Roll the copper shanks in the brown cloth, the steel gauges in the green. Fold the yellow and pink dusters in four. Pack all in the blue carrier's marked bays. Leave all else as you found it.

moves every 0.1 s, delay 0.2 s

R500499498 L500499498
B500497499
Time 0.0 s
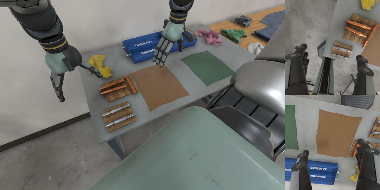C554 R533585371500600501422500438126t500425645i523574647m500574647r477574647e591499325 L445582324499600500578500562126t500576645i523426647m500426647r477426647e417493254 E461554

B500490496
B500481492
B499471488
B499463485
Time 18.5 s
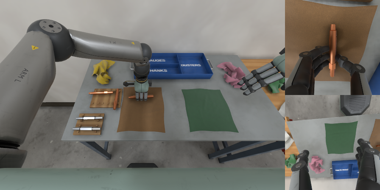C555 R613584320500600501400500500126t500425645i523574647m500574647r477574647e629498248 L500649356499600500502500600012t500515644i523484646m500486646r477485646e443543323 E500554

hold
L499499499
L499501499
L499502499
L499503498
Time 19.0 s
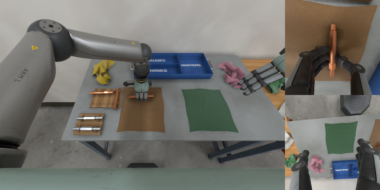C555 R613584321500600501400500500126t500425645i523574647m500574647r477574647e629498248 L500649356500600500502500600012t500515644i523484646m500486646r477485646e443543323 E500554

L499504498
L499503499
L499498499
hold
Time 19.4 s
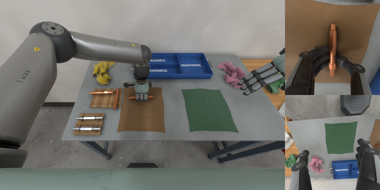C555 R613584321500600501400500500126t500425645i523574647m500574647r477574647e629498248 L500651356500600500502500600012t500515644i523484646m500486646r477485646e444545323 E500554

hold
hold
hold
hold
Lt500485494m500507497
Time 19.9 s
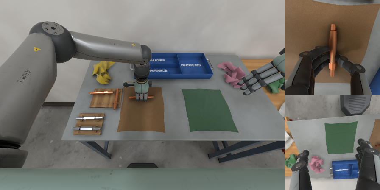C555 R613584321500600501400500500126t500425645i523574647m500574647r477574647e629498248 L500651356500600500502500600012t500515644i523484646m500486646r477485646e444545323 E500554

Lt500487495i500509497m500506498r500511496
L499500499t500488496i500507498m500505498r500509497
Lt500494498i500503499m500502499r500504499
Lt500499500i500500501m500500501r500499500
Lt500500499i500499500m500499500
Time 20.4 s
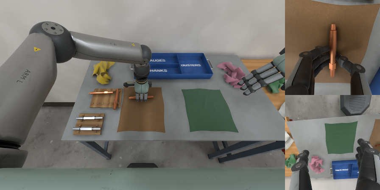C555 R613584321500600501400500500126t500425645i523574647m500574647r477574647e629498248 L500651356500600500502500600012t500516644i523485646m500486645r477486646e444545323 E500554

Lt500500499r500499500
Lt500500499i500499499m500499499
Li500500499
Lt500503500i500496500m500496500r500497500
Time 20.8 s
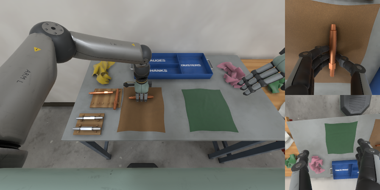C555 R613584321500600501400500500126t500425645i523574647m500574647r477574647e629498248 L500651356500600500502500600015t500517644i523483646m500485646r477484646e444545323 E500554

Lt500504500i500497500m500497500r500496499
hold
Lm500498500r500498500
Lt500502501i500499501m500498501r500499501
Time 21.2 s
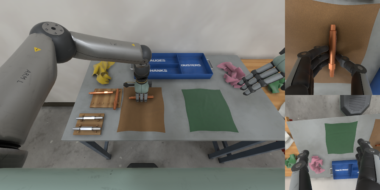C555 R613584321500600501400500500126t500425645i523574647m500574647r477574647e629498248 L500651356500600500502500600019t500519644i523480646m500482645r477481646e444545323 E500554

Lt500502501r500499501
hold
Lm500499500
L499498499t500502500i500499500m500499500r500499500
L498489499t500503500i500498500m500498500r500498500
L498476499t500502500
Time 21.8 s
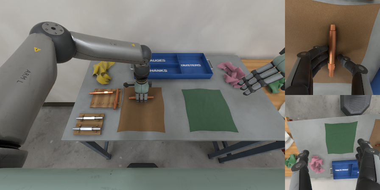C555 R613584321500600501400500500126t500425645i523574647m500574647r477574647e629498248 L500651356500600500502500600025t500522645i523479647m500479646r477479646e444545323 E500554

L492474499
L484480500
L474486502
L465488504499499499500
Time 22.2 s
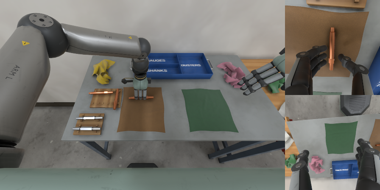C555 R613584321500600501400500500126t500425645i523574647m500574647r477574647e629498248 L498643356499600501502499600029t500524645i523477647m500477646r477477646e441540323 E500554

L459490504
L456492504500499500500
L457496504500499500500
L459497504500499500500e473494492
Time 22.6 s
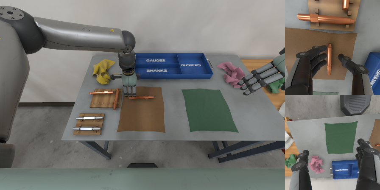C555 R613584321500600501400500500126t500425645i523574647m500574647r477574647e629498248 L483638358500600500501500600029t500524645i523477647m500477646r477477646e428536321 E500554

L459500503500499500500
L458503503500498500500
L456506502
L455507503500499500500
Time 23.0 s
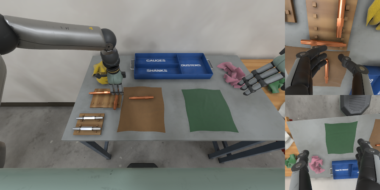C555 R613584321500600501400500500126t500425645i523574647m500574647r477574647e630498248 L465638360501600500499500600029t500524645i523477647m500477646r477477646e415534318 E500554

L457508503500499500500
L461508502500499500500
L470506501500499501500
L480504501
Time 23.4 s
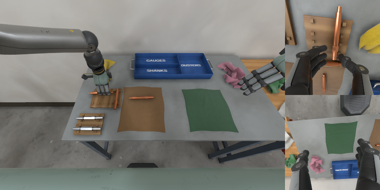C555 R613584321500600501400500500126t500425645i523574647m500574647r477574647e630499248 L447641362501600500498500600029t500524645i523477647m500477646r477477646e403536313 E500554

L489502500
L496500499
hold
hold
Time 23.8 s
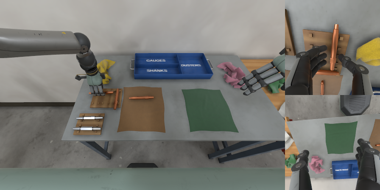C555 R613584321500600501400500500126t500425645i523574647m500574647r477574647e630499248 L439643363500600500497500600029t500524645i523477647m500477646r477477646e399537311 E500554

hold
L500501498
L500502498
L500503498
L500504499
L500505499
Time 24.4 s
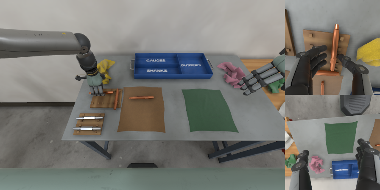C555 R613584321500600501400500500126t500425645i523574647m500574647r477574647e630498248 L439643363500600500497500600029t500524645i523477647m500477646r477477646e399537311 E500554

L500505498
L500505498e503501502
L500505499e503502502
L500505499e503503502
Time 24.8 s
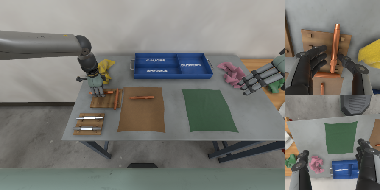C555 R613584321500600501400500500126t500425645i523574647m500574647r477574647e630498248 L439646362500600500497500600029t500524645i523477647m500477646r477477646e399538311 E500554

L500505499
L500503499
L499502499
hold
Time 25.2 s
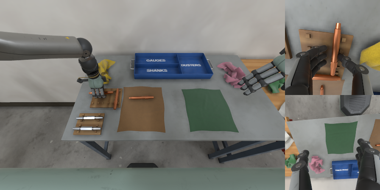C555 R613584321500600501400500500126t500425645i523574647m500574647r477574647e630498248 L440648362500600500497500600029t500524645i523477647m500477646r477477646e400539312 E500554

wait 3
Lt500498500i500503500m500503500r500503500
L499500500t500493498i500504499m500503499r500503499
L499501501t500485495i500508498m500507498r500507498
Lt500479492i500511497m500510497r500510497
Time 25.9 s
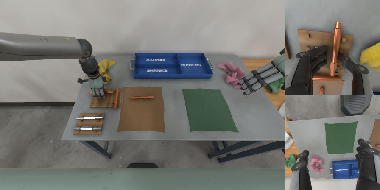C555 R613584321500600501400500500126t500425645i523574647m500574647r477574647e630498248 L439649362500600500497500600027t500524645i523478647m500479646r477478646e400539312 E500554

Lt500486495i500507498m500507498r500507498
Lt500493498m500504500r500507499
Li500506499m500505500
Lt500493498m500505499
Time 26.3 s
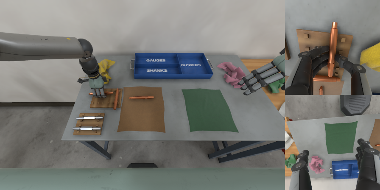C555 R613584321500600501400500500126t500425645i523574647m500574647r477574647e630498248 L439649363500600500497500600013t500514642i523484645m500484645r477482645e400540312 E500554

Lt500492497i500505499
L499500500t500489496i500506498m500505498r500508498
Lt500487495i500507498m500506498
Lt500486494i500508497m500507498r500510497
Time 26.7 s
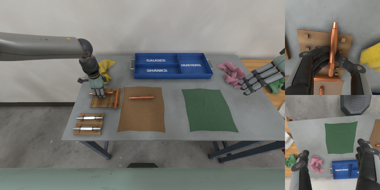C555 R613584321500600501400500500126t500425645i523574647m500574647r477574647e630498248 L439649363500600500497500600013t500515643i523484646m500485645r477483646e400540312 E500554

hold
Lt500485493i500510497m500509497r500511496
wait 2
L499497499
L499494499
L500489499t500486494i500508497m500507498r500510497
L500484499t500484493i500509497m500508497r500511497
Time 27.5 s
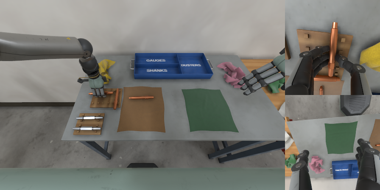C555 R613584321500600501400500500126t500425645i523574647m500574647r477574647e630498248 L439649363500600500497500600012t500514643i523485646m500485645r477483646e400539312 E500554

L500482499
L500483498
L500487499
L500490499
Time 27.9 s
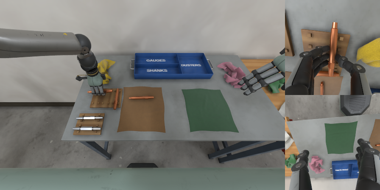C555 R613584320500600501400500500126t500425645i523574647m500574647r477574647e630498248 L439643363500600500497500600012t500514643i523485646m500485646r477483646e399536311 E500554

hold
hold
hold
L506498498
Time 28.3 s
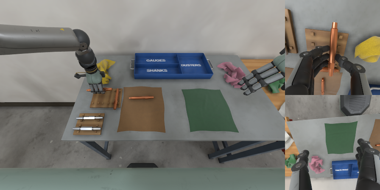C555 R613584321500600501400500500126t500425645i523574647m500574647r477574647e630498248 L440639363500600500497500600012t500514643i523485646m500485646r477483646e399534310 E500554

L514496496
L525495494500501500500
L534495492
L540494491500501500500e523497511
